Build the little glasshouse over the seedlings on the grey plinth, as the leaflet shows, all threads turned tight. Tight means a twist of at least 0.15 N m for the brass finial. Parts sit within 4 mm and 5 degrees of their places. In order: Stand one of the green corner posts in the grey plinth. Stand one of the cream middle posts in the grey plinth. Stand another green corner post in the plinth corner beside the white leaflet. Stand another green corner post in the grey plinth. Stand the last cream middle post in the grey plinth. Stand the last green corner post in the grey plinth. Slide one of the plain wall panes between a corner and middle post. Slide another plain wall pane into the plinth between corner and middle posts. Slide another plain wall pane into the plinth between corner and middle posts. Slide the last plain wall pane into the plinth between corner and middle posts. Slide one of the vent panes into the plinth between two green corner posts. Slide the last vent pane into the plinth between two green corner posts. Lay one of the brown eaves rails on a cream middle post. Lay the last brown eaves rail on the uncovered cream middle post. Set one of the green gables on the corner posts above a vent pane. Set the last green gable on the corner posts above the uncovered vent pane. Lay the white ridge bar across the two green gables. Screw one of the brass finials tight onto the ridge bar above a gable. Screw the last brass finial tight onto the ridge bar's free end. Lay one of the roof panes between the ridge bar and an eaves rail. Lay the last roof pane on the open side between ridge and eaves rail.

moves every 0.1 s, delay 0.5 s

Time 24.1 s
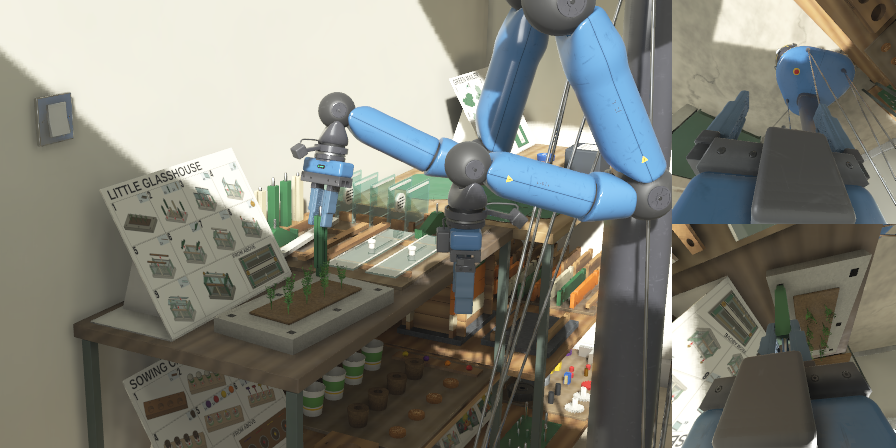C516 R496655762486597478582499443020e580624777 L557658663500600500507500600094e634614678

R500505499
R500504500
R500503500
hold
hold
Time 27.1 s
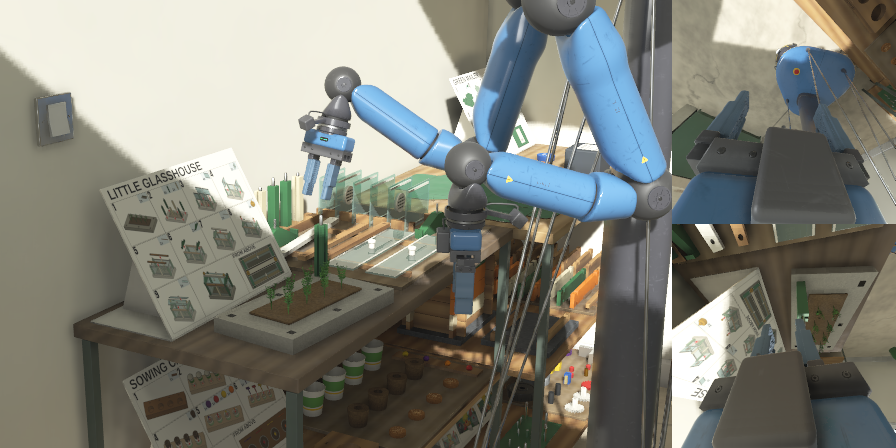C516 R493640778475595482590517461033e576623780 L557658663500600500507500600094e634614678

R493502558515469492500
R493502559512469490500
R494503560508469488500
R493504560504470489500
R492504560503473495500
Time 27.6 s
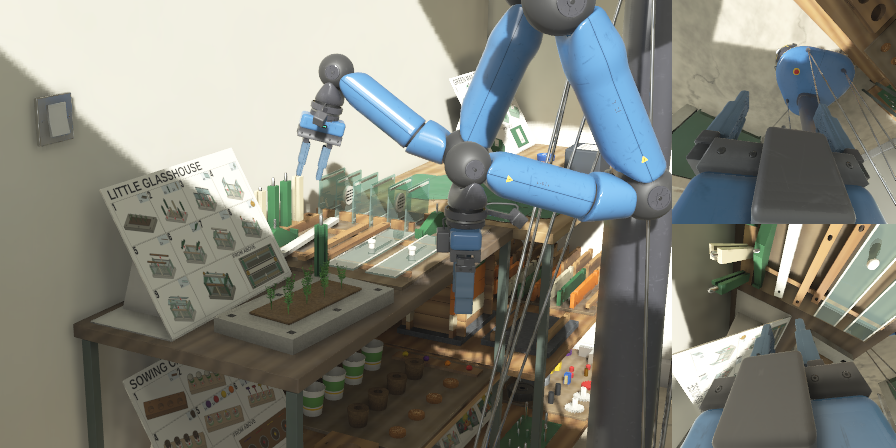C516 R488639808476597500596524513033e570620786 L557658663500600500507500600094e634614678

R491506557503476501500
R492509550503482503500
R494511539503487503500
R496515522502493502500
R497516508501497501500
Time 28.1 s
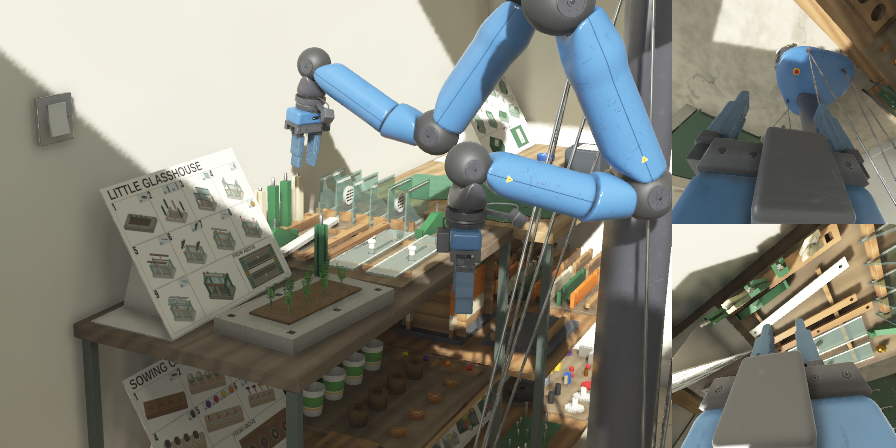C516 R484641843491599508570501572033e554609803 L557658663500600500507500600094e634614678

R498510501501499501500
hold
hold
hold
R500507501
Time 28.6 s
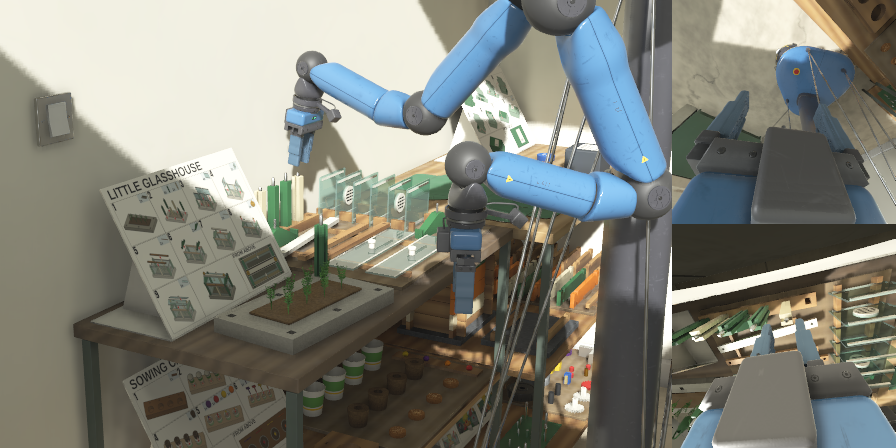C516 R481646864486599508549500587033e552605812 L557658663500600500507500600094e634614678

R500514501
R500519501
R500519500
R500514500
R500509500
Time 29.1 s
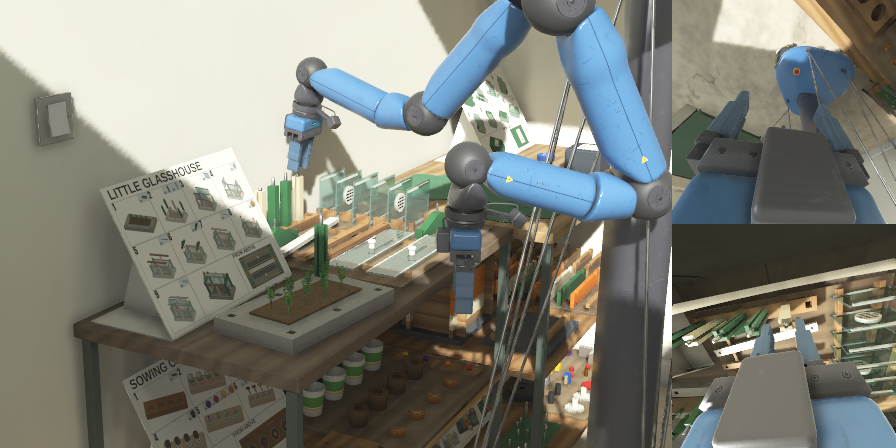C516 R481649864485598509549500587033e553605812 L557658663500600500507500600094e634614678

hold
hold
R500500500500500500468
hold
hold
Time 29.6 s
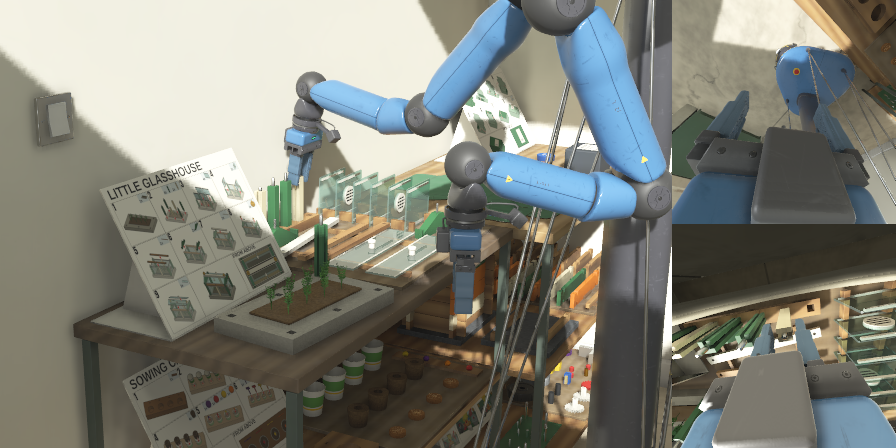C516 R481658864485598509549500587033e553606811 L557658663500600500507500600094e634614678

hold
hold
hold
R500498500
R500494500
R500489500
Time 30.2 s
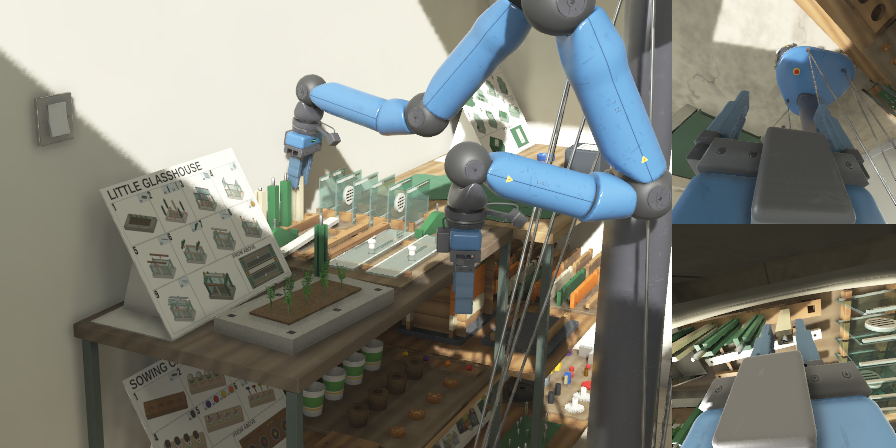C516 R481659864485598509549500587033e553606811 L557658663500600500507500600094e634614678

R501484499
R500481500
R500485500
R500491500
R500496500
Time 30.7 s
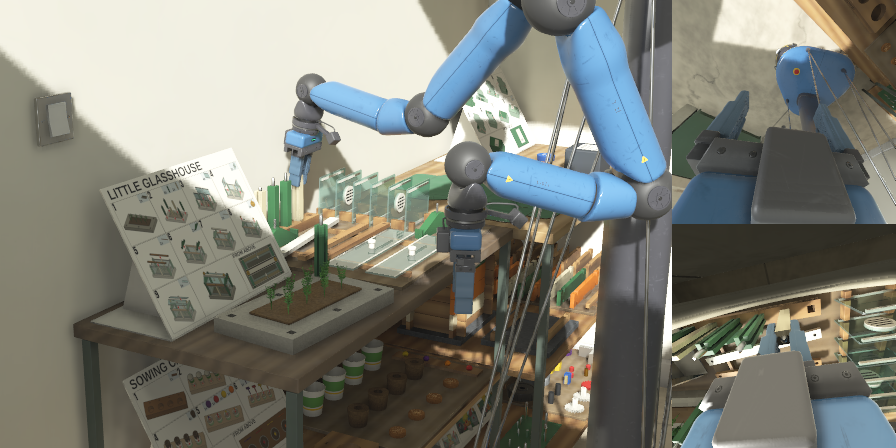C516 R481657865485598509549500587020e553606811 L557658663500600500507500600094e634614678

hold
hold
hold
hold
R501499500
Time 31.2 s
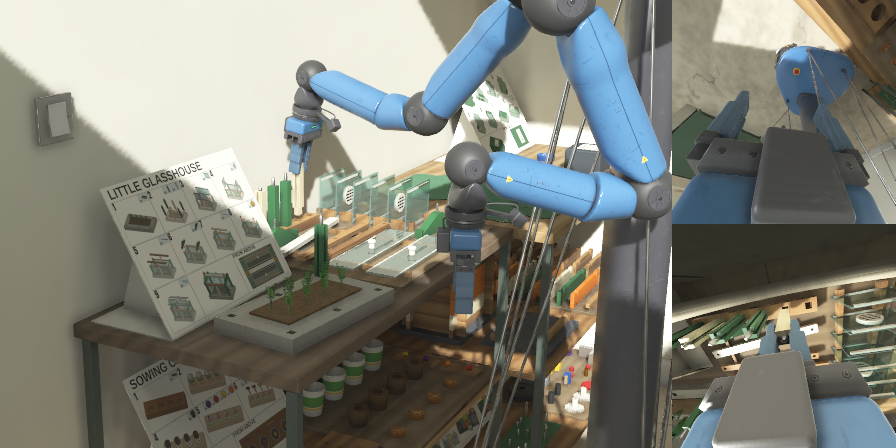C516 R481650864485598509549500587020e553605812 L557658663500600500507500600094e634614678

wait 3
R505498493
R510496484
R512498469500501500500
R512500455
R509500445500501500500
R504499441499501500500
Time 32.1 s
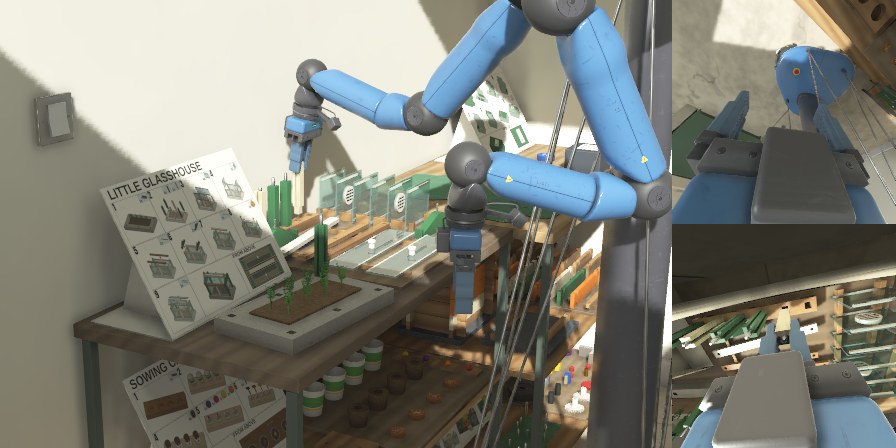C516 R481650864485598509549500587020e553605812 L557658663500600500507500600094e634614678

R500498439499501500500
R497497440499501500500
R495496440499502500500
R494495440
R493494440500501500500
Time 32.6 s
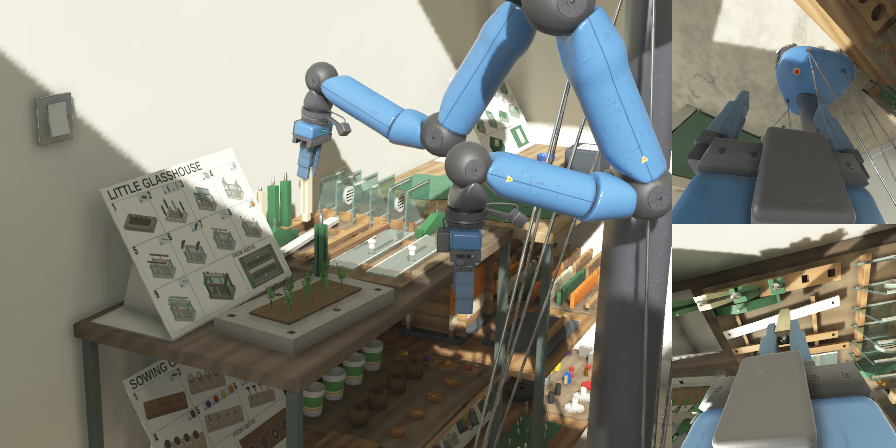C516 R487649842484598510550500587020e561614800 L557658663500600500507500600094e634614678

R492494440500502500500
R491494440
R491494441499501500500
R491495441499502500500
R491496441499502501500
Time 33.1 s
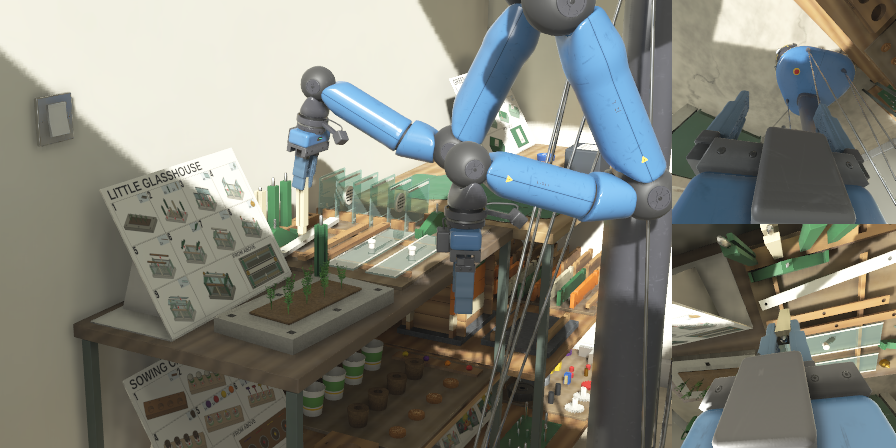C516 R484646806484598510553500585020e566619784 L557658663500600500507500600094e634614678

R490496440
R491498440499501500500
R492501441
R494504442500501499500
R496509449
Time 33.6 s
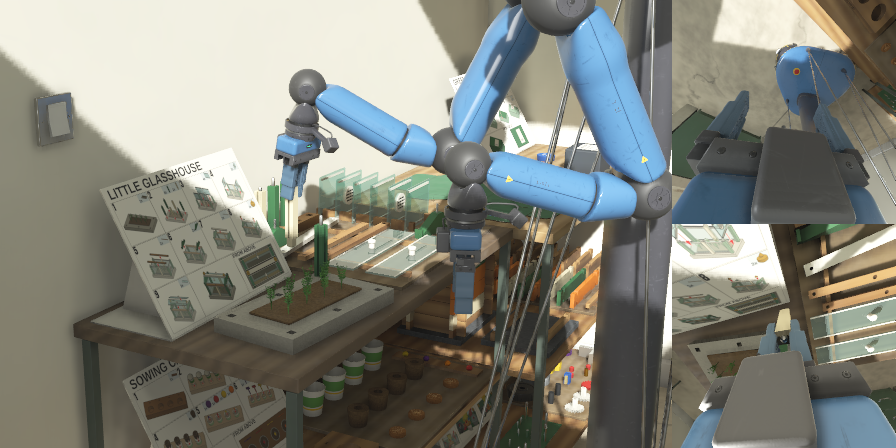C516 R480644776485598510556500583020e563618776 L557658663500600500507500600094e634614678

R498513458
R500516475
R501516491
R501511499
hold
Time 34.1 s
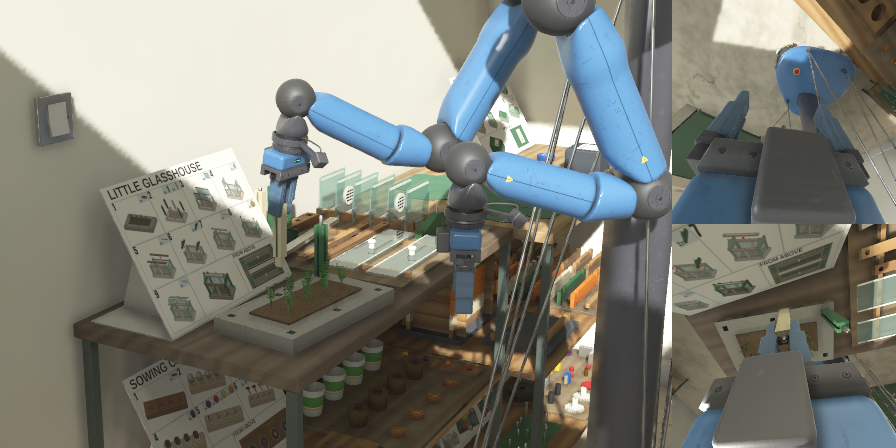C516 R476645741486598511557499582020e555613761 L557658663500600500507500600094e634614678

hold
hold
R500500500500501500500
R500502500
R500503500
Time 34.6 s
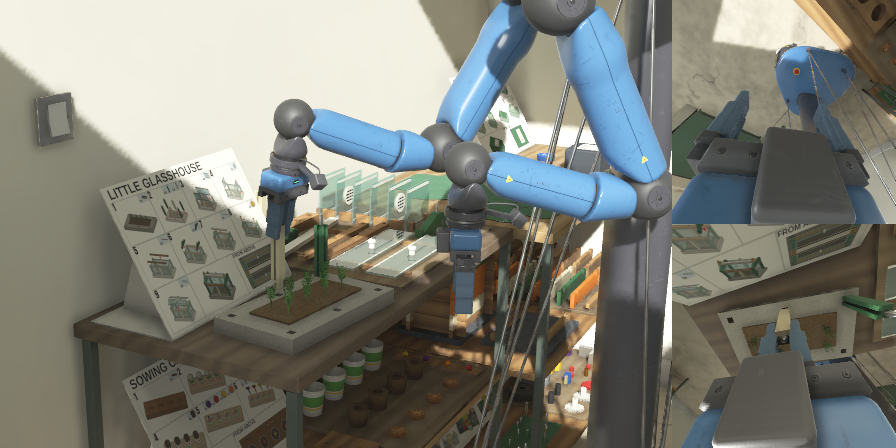C516 R476652734485598510557500582020e556613759 L557658663500600500507500600094e634614678

R501505500
R500505500
R500505499
R500504500
R500505500
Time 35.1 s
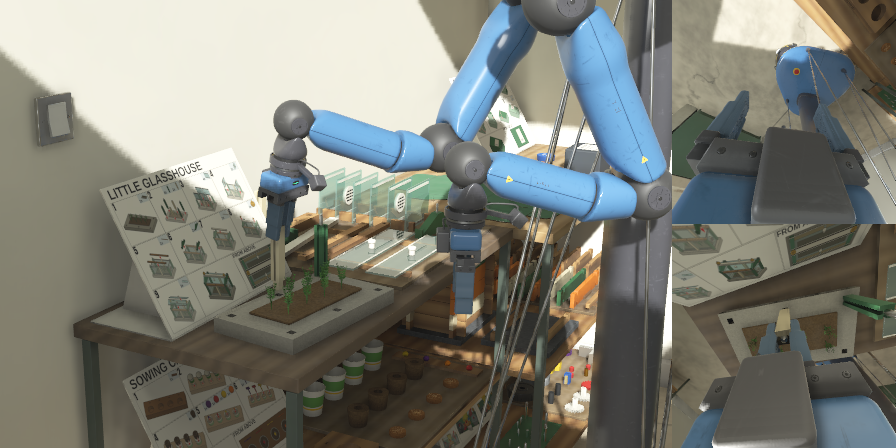C516 R476652734486598510558500582020e556613759 L557658663500600500507500600094e634614678

R500505500
R500505500
R500505500
R500505500
R500505500
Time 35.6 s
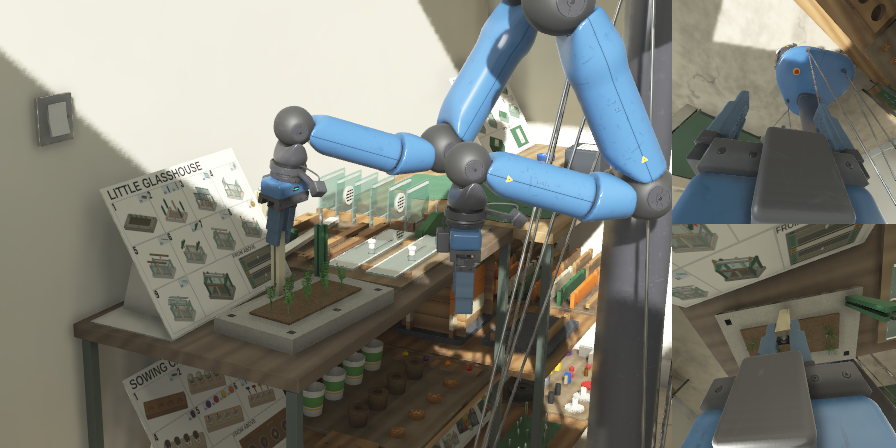C516 R476655734486598510558500582020e556613759 L557658663500600500507500600094e634614678

R500505500
R500505500
hold
R500501500
hold
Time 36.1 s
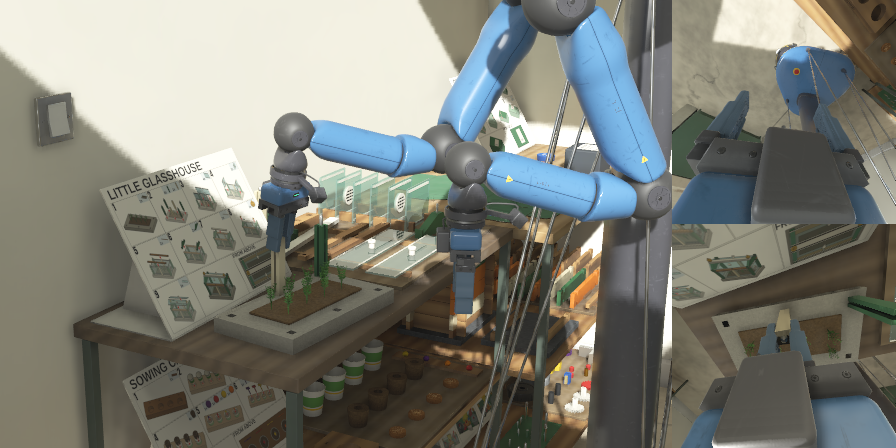C516 R476658734486598510558500582020e557614759 L557658663500600500507500600094e634614678

hold
R500501500500500500513
hold
hold
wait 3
R500493500
